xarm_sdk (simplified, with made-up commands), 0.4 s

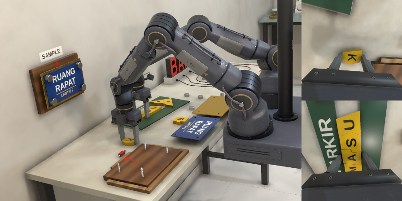R 584 45 28, 0 -1 -100, -99 17 0, 64. L 502 267 20, 0 0 -100, -100 4 0, 55. Base. Camera -345 1438 682, 50 -80 -34, -86 -49 -11
right.set_servo_cartesian([584.0, 44.6, 28.0, 179.9, -0.4, -99.8])
right.set_gripper_position(496)
left.set_servo_cartesian([502.3, 267.1, 20.0, -180.0, -0.1, -92.3])
left.set_gripper_position(425)
base.move(0.0, 0.0, 0.0)

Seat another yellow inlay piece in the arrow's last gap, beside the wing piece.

right.set_servo_cartesian([584.1, 44.7, 36.0, 179.9, -0.3, -99.7])
left.set_servo_cartesian([501.5, 267.4, 28.9, -180.0, 0.3, -92.3])
left.set_gripper_position(343)
base.move(-0.2, -0.1, 0.0)
